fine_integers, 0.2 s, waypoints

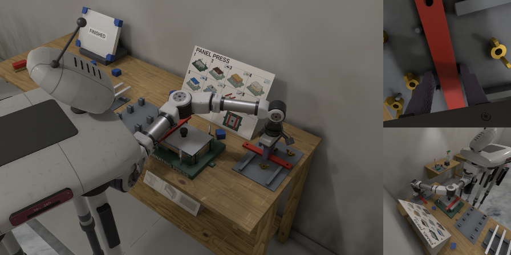R 823 -137 12, -1 1 -100, -97 -25 0, 37. Base. Camera -38 -783 1029, 45 62 -65, 80 -59 -1
82278,-13725,1180,-24803,19216,168,3724,0,0,0

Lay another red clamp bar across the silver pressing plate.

82271,-13737,1185,-24807,19196,147,1624,-15,38,2
